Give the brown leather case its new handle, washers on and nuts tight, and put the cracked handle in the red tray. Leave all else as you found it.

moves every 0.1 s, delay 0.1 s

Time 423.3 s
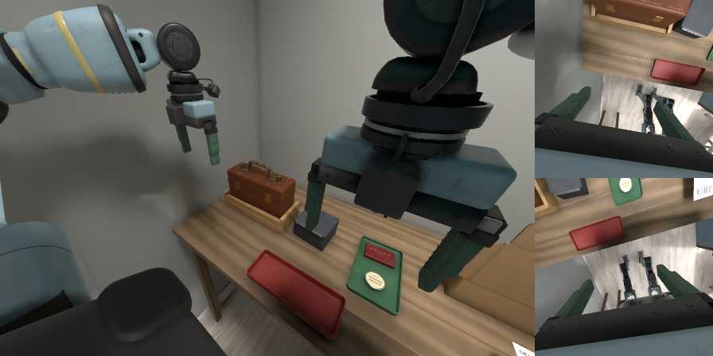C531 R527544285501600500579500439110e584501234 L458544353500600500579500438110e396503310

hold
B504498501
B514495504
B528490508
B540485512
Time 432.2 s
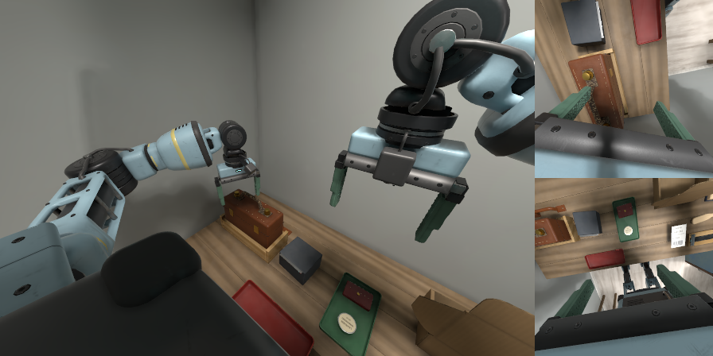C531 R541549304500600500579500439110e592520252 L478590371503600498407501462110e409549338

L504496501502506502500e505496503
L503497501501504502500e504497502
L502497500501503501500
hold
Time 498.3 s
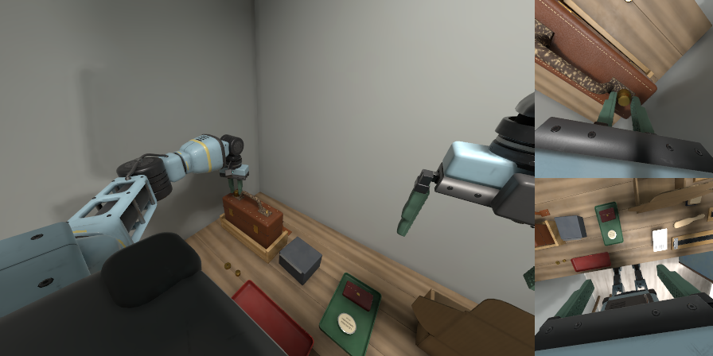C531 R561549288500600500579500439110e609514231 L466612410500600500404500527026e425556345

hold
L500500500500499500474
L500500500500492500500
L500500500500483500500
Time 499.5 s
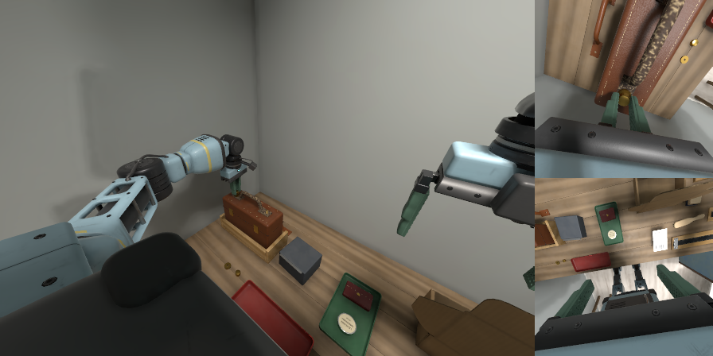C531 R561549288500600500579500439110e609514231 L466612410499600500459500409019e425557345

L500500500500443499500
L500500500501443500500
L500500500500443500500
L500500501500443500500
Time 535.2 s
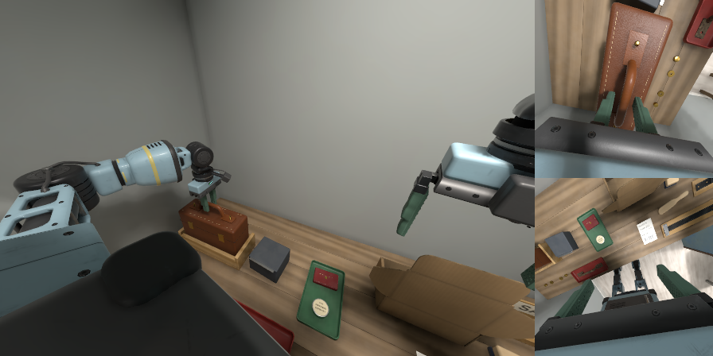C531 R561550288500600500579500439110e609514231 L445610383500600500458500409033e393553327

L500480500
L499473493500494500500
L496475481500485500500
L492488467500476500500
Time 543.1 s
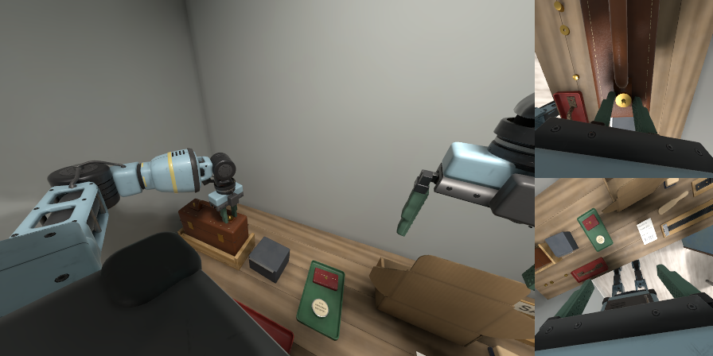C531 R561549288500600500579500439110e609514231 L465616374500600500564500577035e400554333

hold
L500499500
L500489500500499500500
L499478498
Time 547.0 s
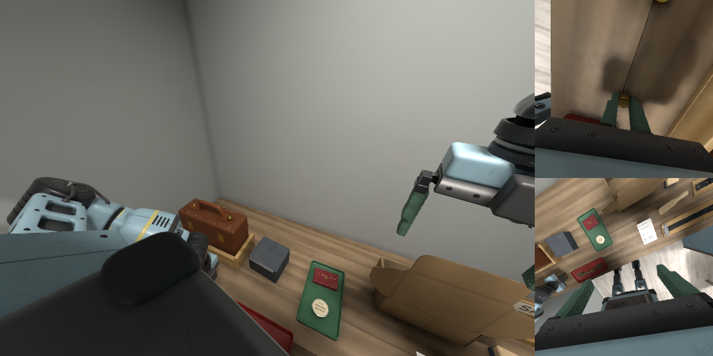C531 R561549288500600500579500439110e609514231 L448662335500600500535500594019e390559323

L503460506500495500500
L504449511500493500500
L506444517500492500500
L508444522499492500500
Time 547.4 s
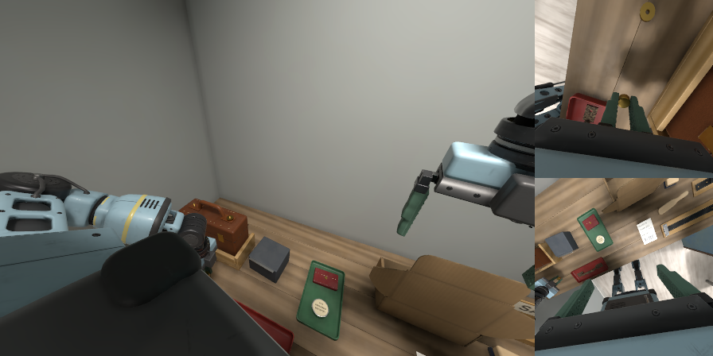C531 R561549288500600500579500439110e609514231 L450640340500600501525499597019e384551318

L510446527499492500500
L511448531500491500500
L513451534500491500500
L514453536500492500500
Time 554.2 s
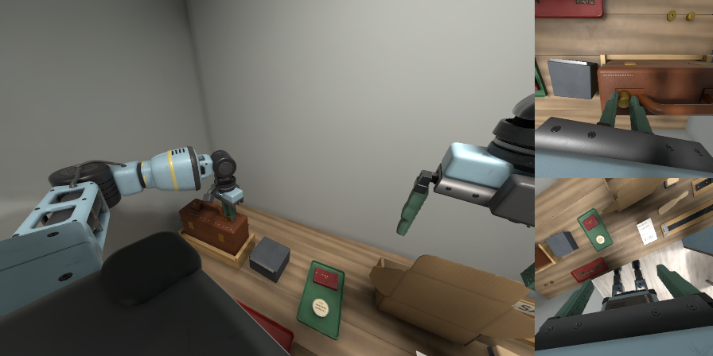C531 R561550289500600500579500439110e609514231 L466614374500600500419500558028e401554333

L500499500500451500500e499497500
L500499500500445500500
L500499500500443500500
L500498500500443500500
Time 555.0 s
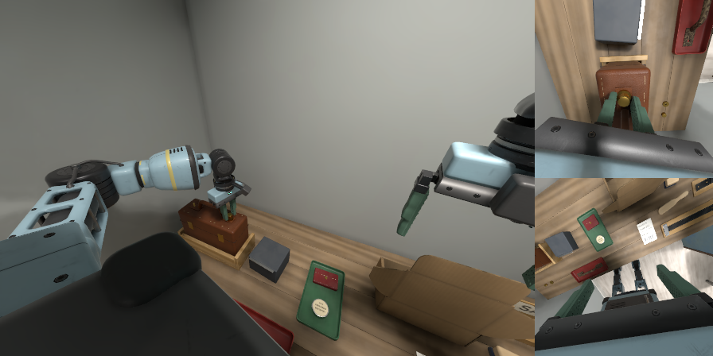C531 R561549288500600500579500439110e609514231 L465612374500600500452500412026e400554332

L500500500500443500500
L500500501500443500500
L500501500499443500500
L500500500499444500500
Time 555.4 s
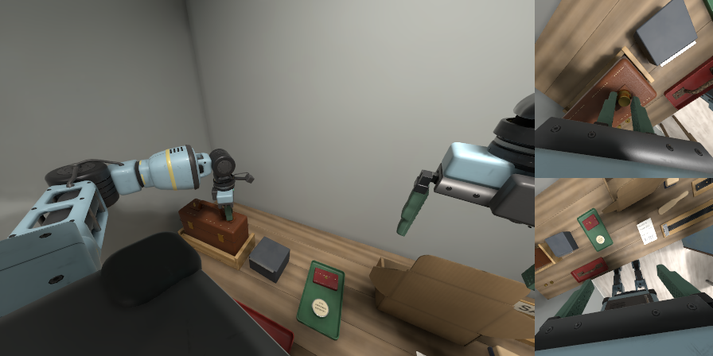C531 R561549288500600500579500439110e609514231 L465612374500600500525500403026e400554333

L500500500500444500500
L500500500500444500500
L500500500499443500500
L500500500499443500500e501497501
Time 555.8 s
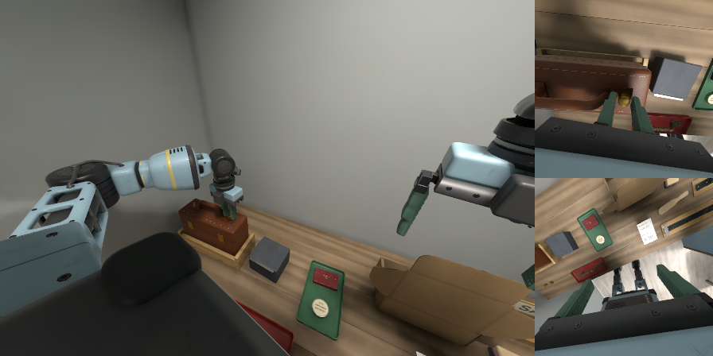C531 R561549288500600500579500439110e609514231 L465612374500600500589500455026e400554333

L500500500500443500500
L500500500500443500500
L500500500500443500500
L500500500500443500500
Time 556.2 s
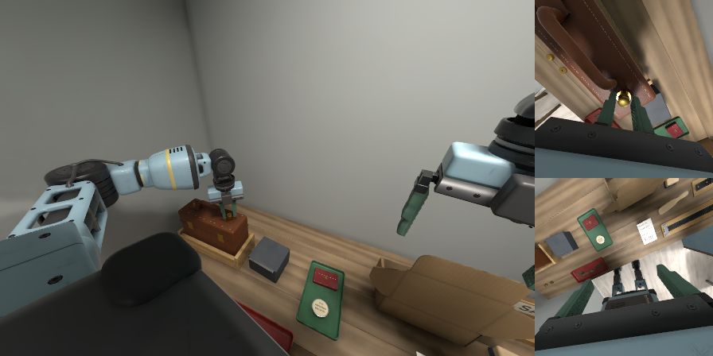C531 R561549288500600500579500439110e609514231 L465612374500600500588500548026e400554332

L500500500499443500500
L500500500499444500500
L500500500500444500500
L500500500500444500500e500497500
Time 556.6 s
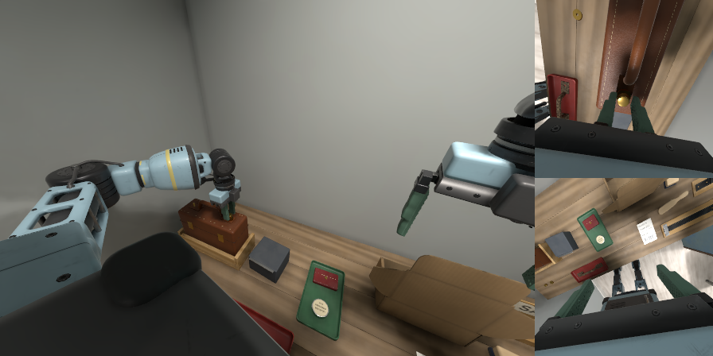C531 R561549288500600500579500439110e609514231 L465612374500600500533500595026e400554333

L500500500500462500500
L500500500500485500500
hold
hold
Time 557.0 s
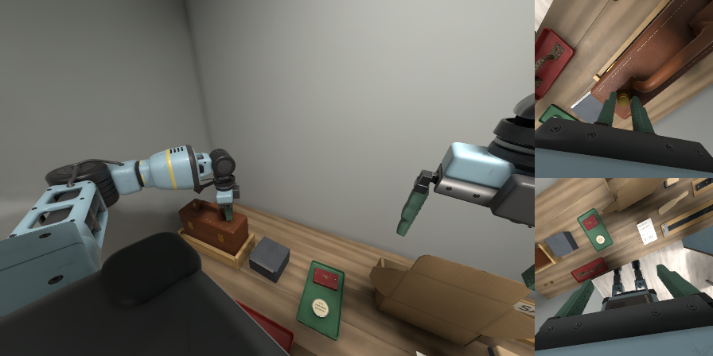C531 R561549288500600500579500439110e609514231 L465612374500600500488500599026e400554333

L500500500500509500474
L500500500500520500500
L500500500500536500500
L500500500500550500500
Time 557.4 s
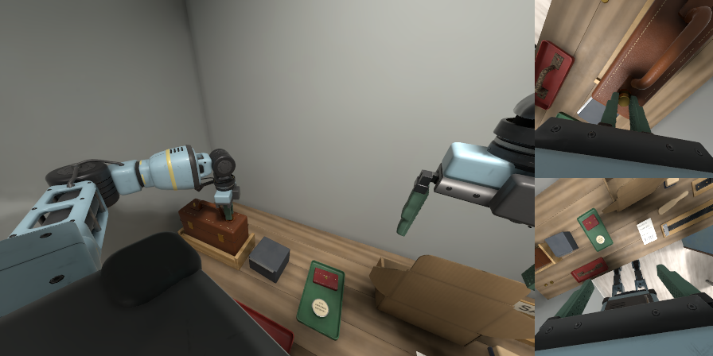C531 R561549288500600500579500439110e609514231 L465612374500600500509500600019e400554333

L500500500500556500500
L500500500501557500500
L500500500501556500500
L500500500500557500500
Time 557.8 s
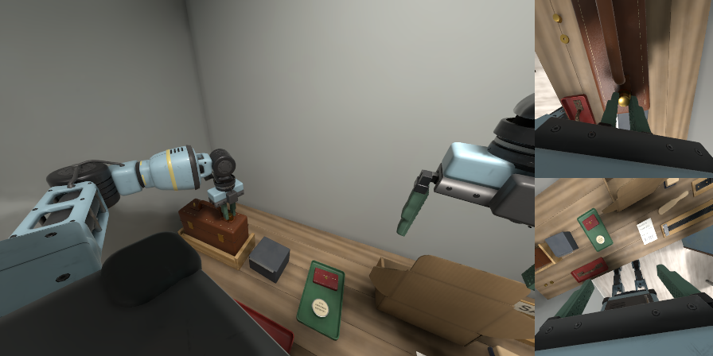C531 R561549288500600500579500439110e609514231 L465612374500600500580500560019e400554333

L500500500500557500500e500497500
L500500500500557499500
L500500500500557500500
L500500500500557500500
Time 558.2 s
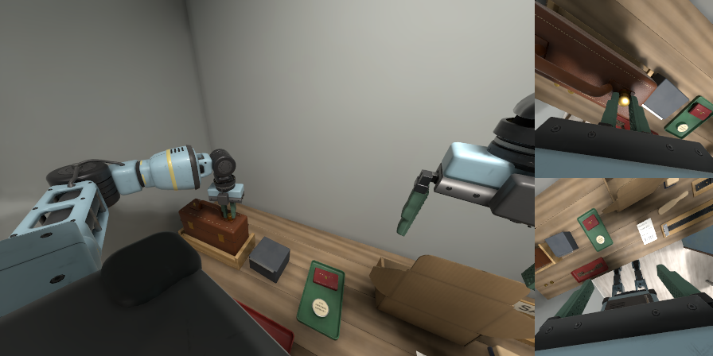C531 R561549288500600500579500439110e609514231 L465613374500600500598500480019e400554333

L500500500500557500500
L500500500500556500500
L500500500500557500500
L500500500500557500500
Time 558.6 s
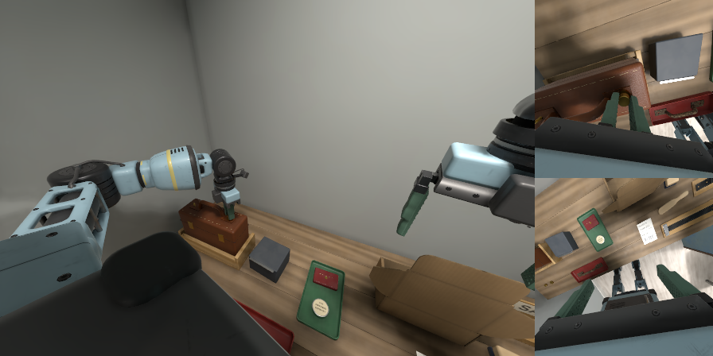C531 R561549288500600500579500439110e609514231 L465613374500600500539500408019e400554333

L500500500500557499500e500497500
L500500500500557499500
L500500500500557500500
L500500500501557500500
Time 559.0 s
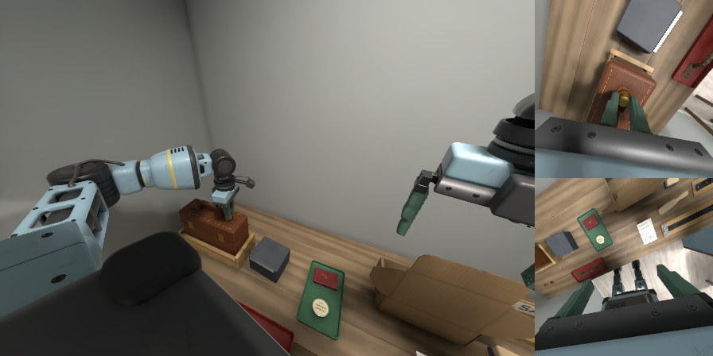C531 R561550289500600500579500439110e609514231 L465613374500600500457500410019e400554333

L500500500501557500500
L500500500500557500500
L500500500500556500500
L500500500500556499500e501497501
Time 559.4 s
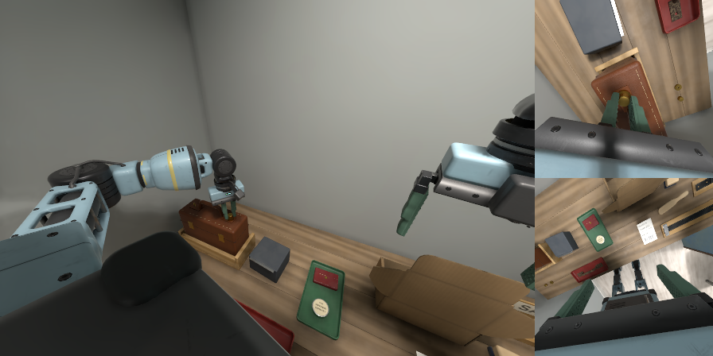C531 R561550289500600500579500439110e609514231 L465613374500600500407500464019e400554333

L500500500500557499500
L500500500501557500500
L500500500501556499500
L500500500500538499500
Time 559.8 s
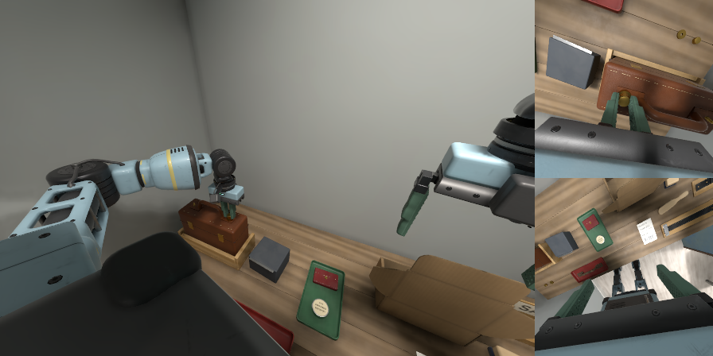C531 R561549288500600500579500439110e609514231 L465613374500600500416500555019e400554333

L500500500500515500500
hold
hold
L500500500500491500510
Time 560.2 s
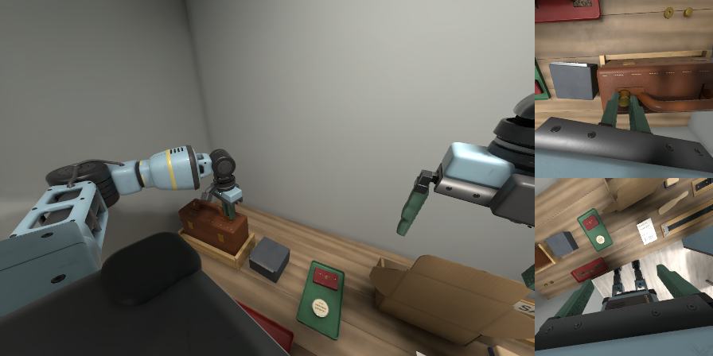C531 R561549288500600500579500439110e609514231 L465613374500600500424500565019e400554333

L500500500500480500507
L500500500500464500500
L500500500499451500500
L500500500499445500500
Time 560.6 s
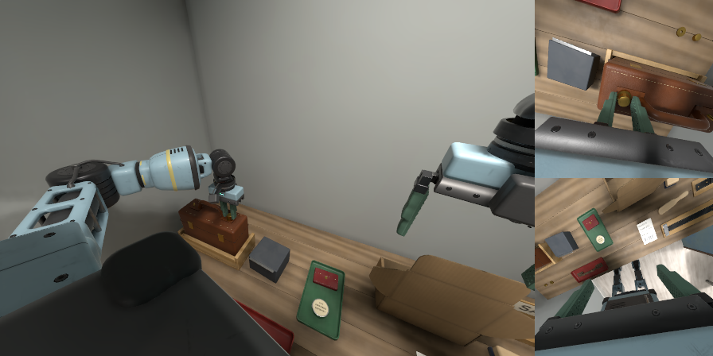C531 R561549288500600500579500439110e609514231 L465613374500600500405500530026e400554333

L500500500500444500500e501497501
L500500500500444500500
L500500500500443500500
L500500500499443501500
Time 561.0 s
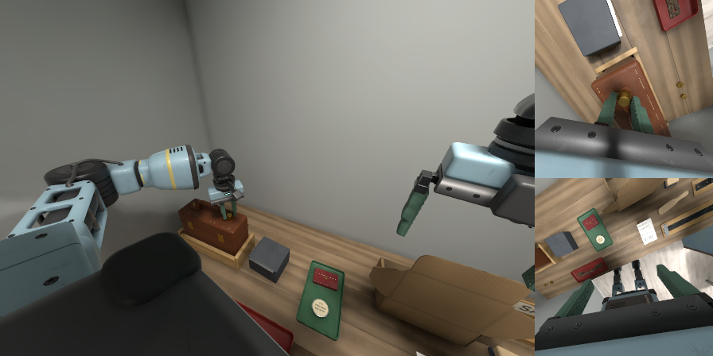C531 R561549288500600500579500439110e609514231 L465612374501600500414501449026e400553332

L500500500499443500500
L500500500500443500500
L500500500500443500500
L501500500500444500500
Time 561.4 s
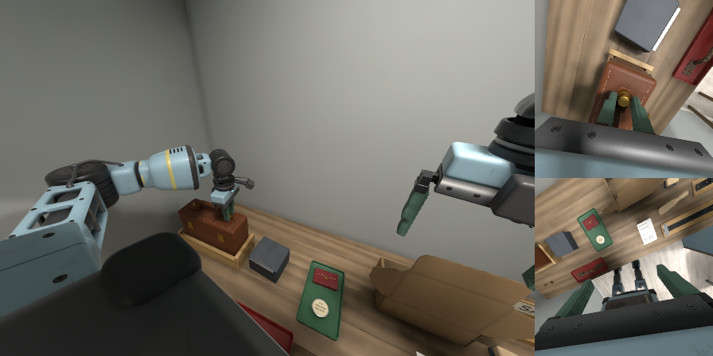C531 R561549288500600500579500439110e609514231 L465612374500600500493500400026e400554332

L500501500499444500500e500497500
L500500500499444500500
L500499501500443500500
L500501500500443501500
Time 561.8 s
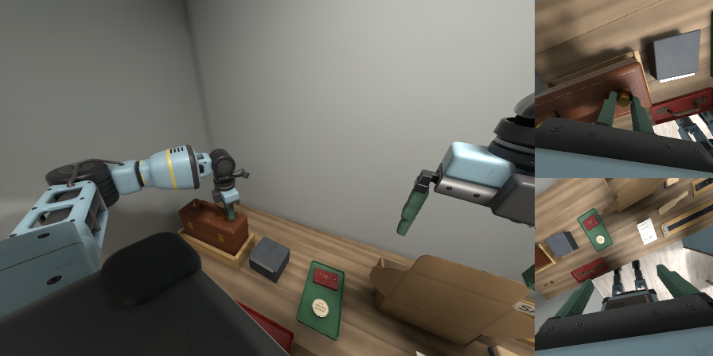C531 R561549288500600500579500439110e609514231 L465613374500600500570500429026e400554333

L500500500500443500500
L500500500500443500500
L500500500499443500500
L500500500499443500500
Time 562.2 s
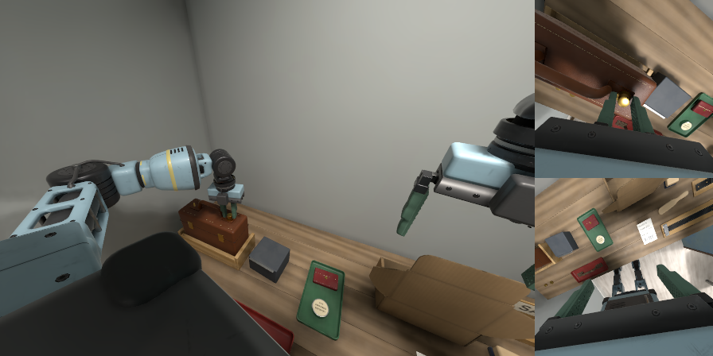C531 R561549288500600500579500439110e609514231 L465613374500600500600500506026e400554333

L500500500500443500500e500497500
L500500500500443500500
L500499500500443500500
L499501499500443500500
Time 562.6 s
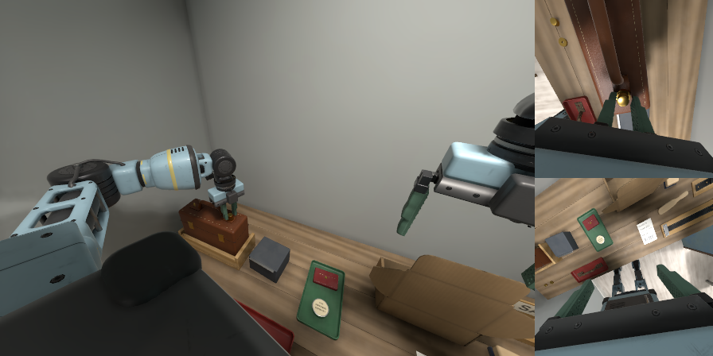C531 R561549288500600500579500439110e609514231 L466613374500600500568500573026e400554333

L500500500500444500500
L500500500500445500500
L500500500500462500500
L500500500500485500500
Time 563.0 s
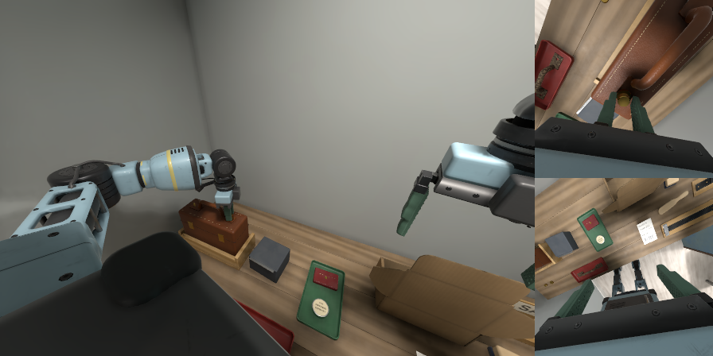C531 R561550288500600500579500439110e609514231 L465613374500600500495500600026e400554333

hold
hold
L500500500500509500474
L500500500500520500500
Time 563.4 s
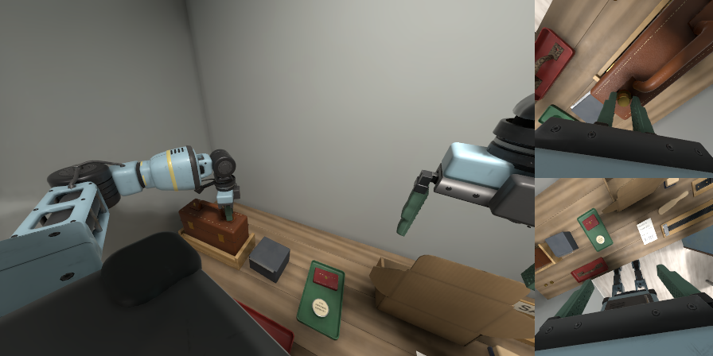C531 R561549288500600500579500439110e609514231 L465613374500600500494500600020e400555333

L500500500500536500500
L500500500500549500500e500497500
L500500500500555500500
L500500500500557500500
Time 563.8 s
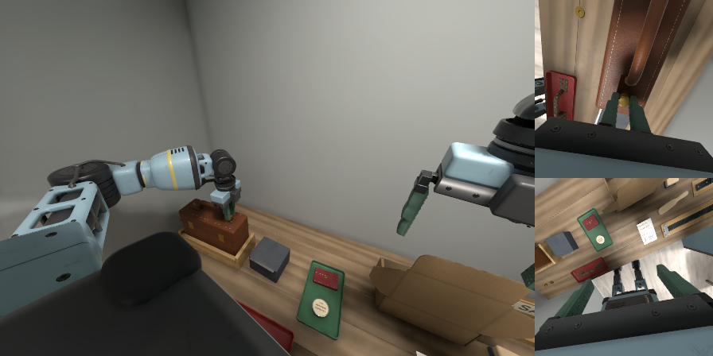C531 R561550289500600500579500439110e609514231 L466613374500600500556500583019e401554333

L500500500500557500500
L500500500500557499500
L500500500500557499500
L500500500500557500500
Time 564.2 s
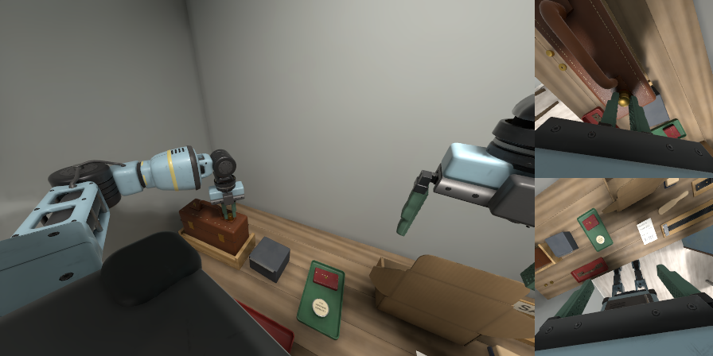C531 R561550289500600500579500439110e609514231 L466613374500600500598500522019e400554333

L500500500501557500500e499497500
L500500500501557499500
L500500500500557500500
L500500500500556500500
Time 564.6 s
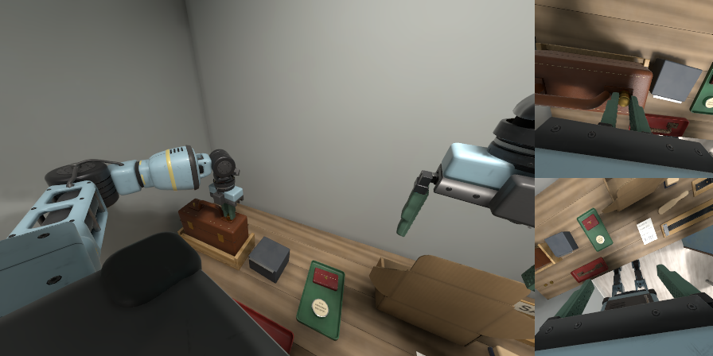C531 R561549288500600500579500439110e609514231 L465613374500600500574500432019e400554332

L500500500500556500500
L500500500500557500500
L500500500500557500500
L500500500500557500500
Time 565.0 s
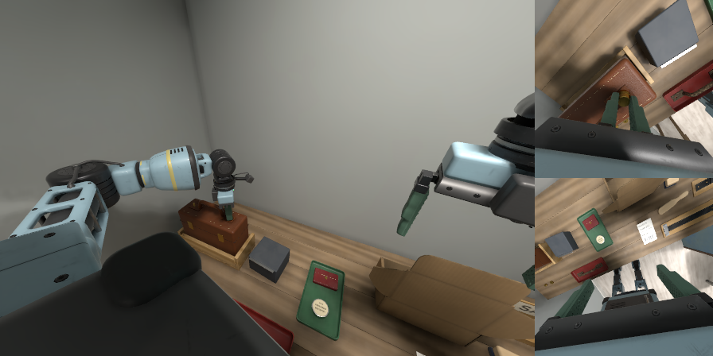C531 R561549288500600500579500439110e609514231 L465613374500600500508500400019e400554333

L500500500500557499500e500497500
L500500500500557499500
L500500500500556500500
L500500500501557500500
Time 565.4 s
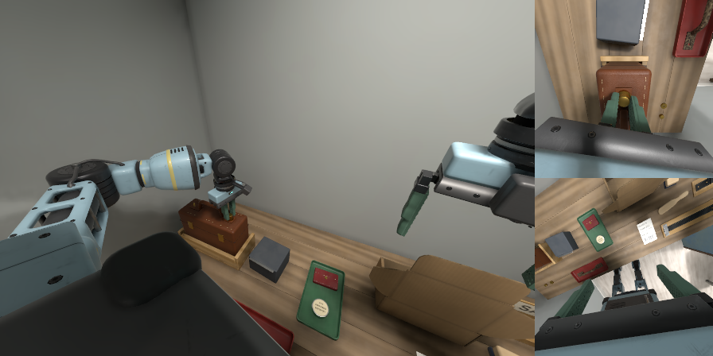C531 R561549288500600500579500439110e609514231 L465613374500600499423500436019e400554333

L500500500501557500500
L500500500500556500500
L500500500500557499500
L500500500500557499500e500497500
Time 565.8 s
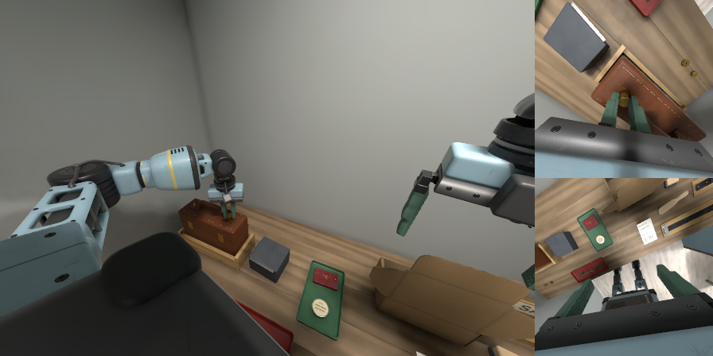C531 R561549288500600500579500439110e609514231 L465613374500600500401500516019e400554333

L500500500500556499500
L500500500500537499500
L500500500500515500500
hold
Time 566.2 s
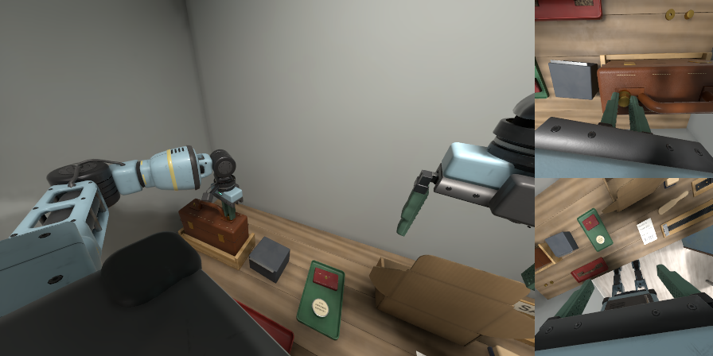C531 R561549288500600500579500439110e609514231 L465613374500600500424500565019e400554333

hold
L500500500500491500510
L500500500500479500507
L500500500500464500500
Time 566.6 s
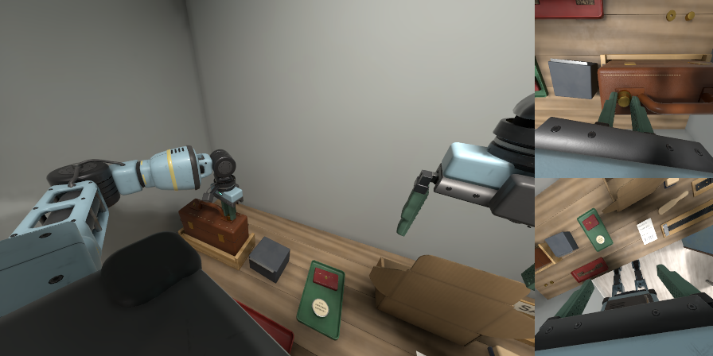C531 R561549288500600500579500439110e609514231 L465613374500600500419500558029e400554333

L500500500500451500500
L500500500500445500500
L500500500500443500500
L500500500500443500500
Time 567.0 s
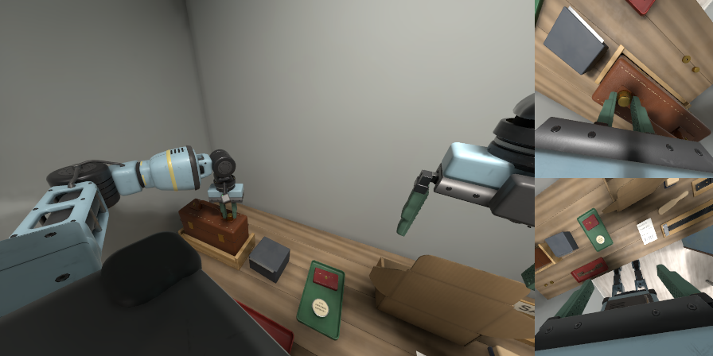C531 R561549288500600500579500439110e609514231 L465613374500600500402500478026e400554333

L500500500499443500500e501497501
L500500500499443500500
L500500500500443500500
L500500500500444501500
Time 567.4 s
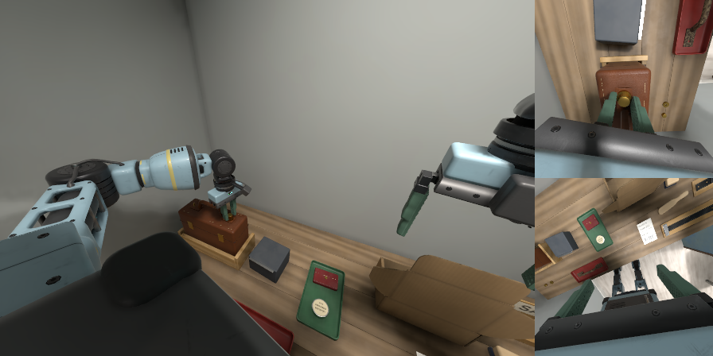C531 R561549288500600500579500439110e609514231 L465613374500600500452500412026e400554333

L500500500500444500500
L500500500500443500500
L500500500499443500500
L501500500499443500500
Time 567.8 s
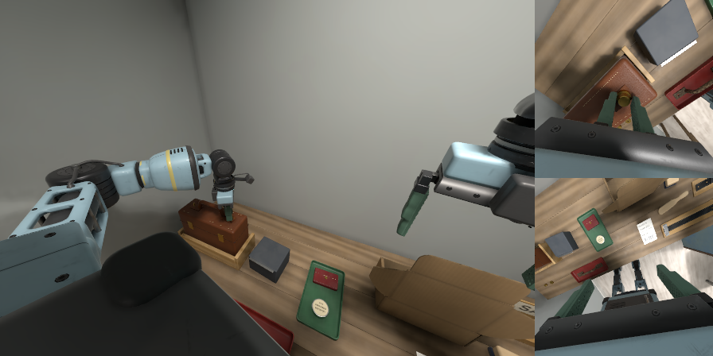C531 R561549288500600500579500439110e609514231 L465613374500600500525500403026e400554333

L500500500500443500500e500497500
L500500500500444500500
L500500500500443500500
L500501500499444500500
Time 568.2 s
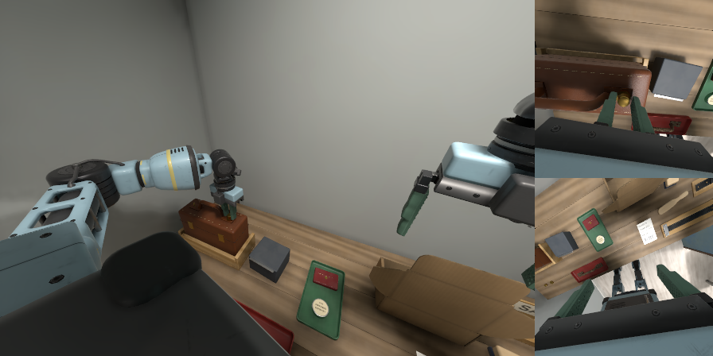C531 R561549288500600500579500439110e609514231 L465613374500600500594500465026e400554333

L500500500499444500500
L500500500500443500500
L500500500500443500500
L500500500500443500500
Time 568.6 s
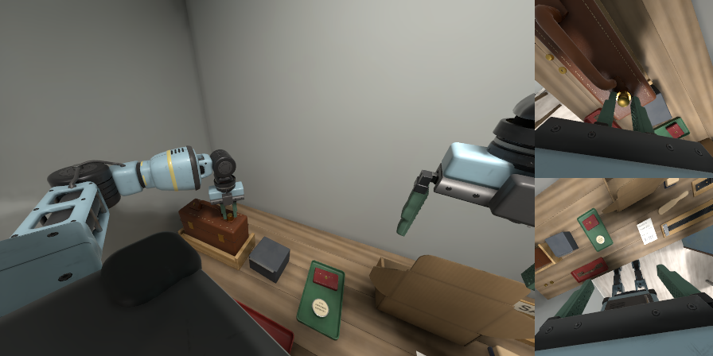C531 R561549288500600500579500439110e609514231 L466613374500600500588500547026e400555333

L500500500500443500500e500497500
L500500500500443500500
L500499500500443500500
L499500500499445500500
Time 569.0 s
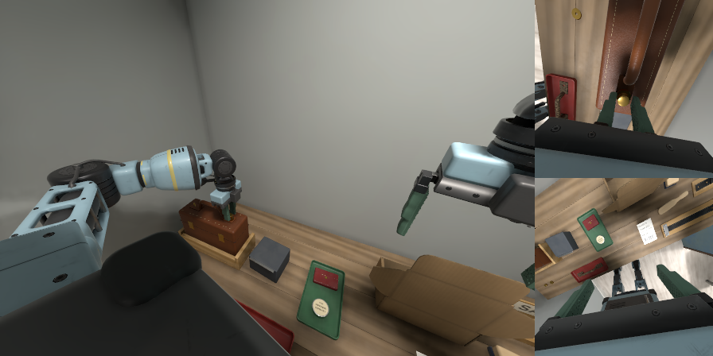C531 R561550289500600500579500439110e609514231 L466613374500600500522500598026e400554333

L500500500500463500500
L500500500500485500500
hold
hold
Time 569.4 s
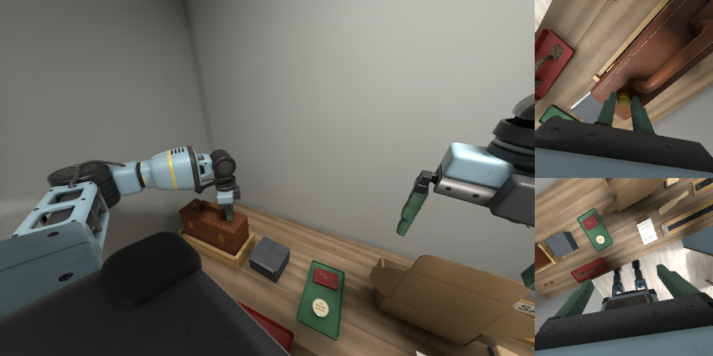C531 R561550289500600500579500439110e609514231 L466613374500600500488500599026e400554333

L500500500500509500474
L500500500500520500500
L500500500500536500500
L500500500500549500500
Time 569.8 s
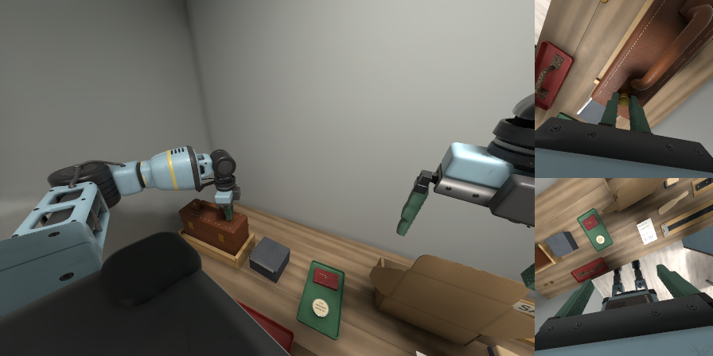C531 R561550289500600500579500439110e609514231 L465613374500600500519500598019e400555333

L500500500500555500500
L500500500501557500500e501497501
L500500501501557500500
L500500501500556499500
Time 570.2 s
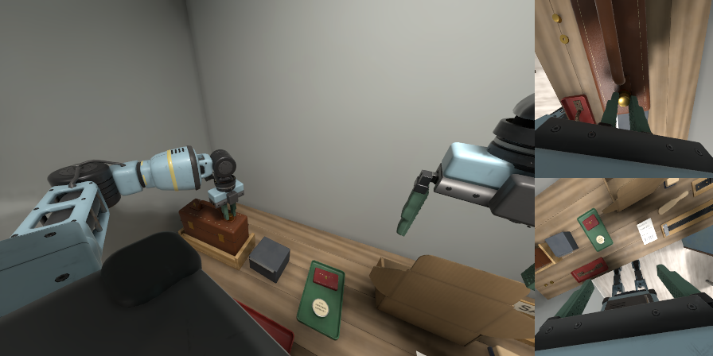C531 R561549288500600500579500439110e609514231 L465613374500600500580500560019e400554333

L500500501500557499500
L500500501500557500500
L500500501501556500500
L500500501501556499500
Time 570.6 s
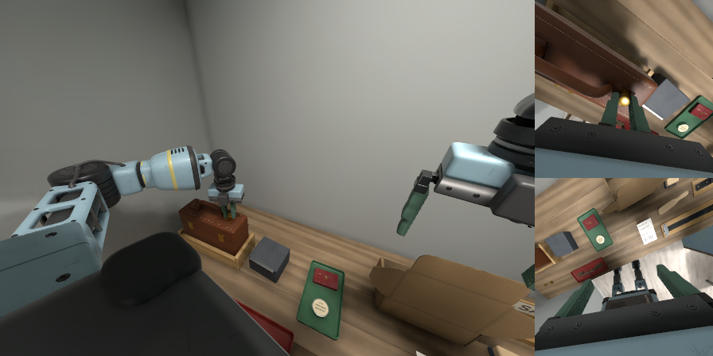C531 R561549288500600500579500439110e609514231 L465613374500600500595500469019e400554333

L500500500500557500500e500497500
L500501500500557500500
L500501501500557500500
L500501501500557500500
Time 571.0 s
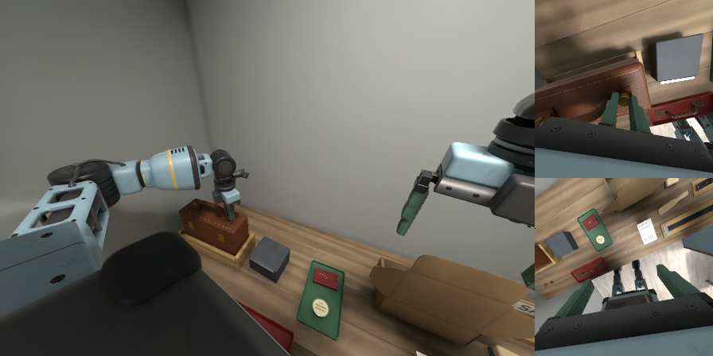C531 R561549289500600500579500439110e609514231 L465613374500600500549500413019e400554333

L500501500500556500500
L500501500500556499500
L500501500500557499500
L500501500501557500500
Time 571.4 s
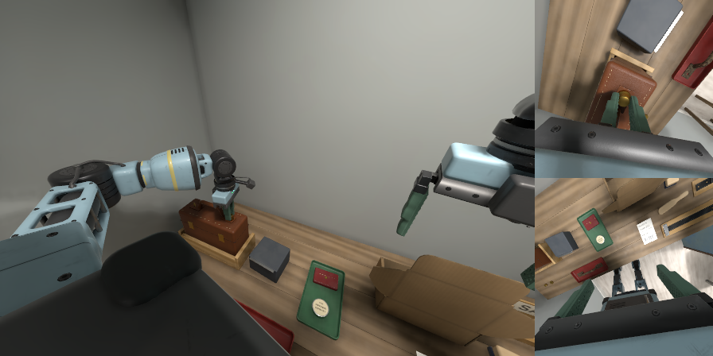C531 R561550289500600500579500439110e609514231 L465613374500600499457500410019e400554333

L500501500501557500500e501497501
L500501500500557500500
L500501500500557500500
L500501500500557499500
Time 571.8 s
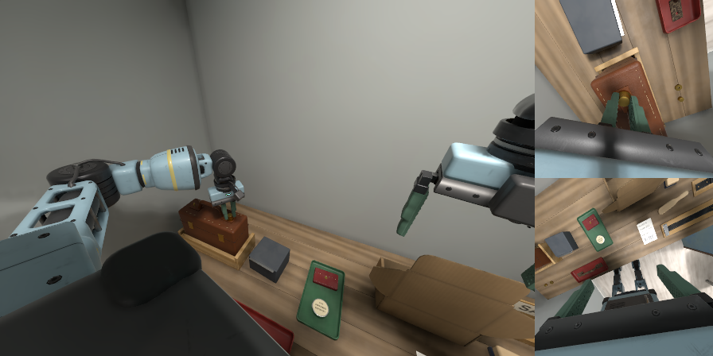C531 R561549288500600500579500439110e609514231 L465613374500600500403500474019e400554333

L500501500500557499500
L500501500500557500500
L500501500500555500500
L500501500500537500500
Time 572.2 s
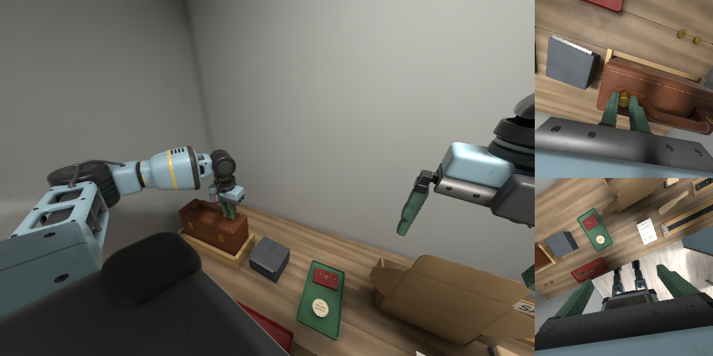C531 R561549288500600500579500439110e609514231 L465613374500600500411500546019e400554333

L500501500500515500500
hold
hold
L500501500500491500510
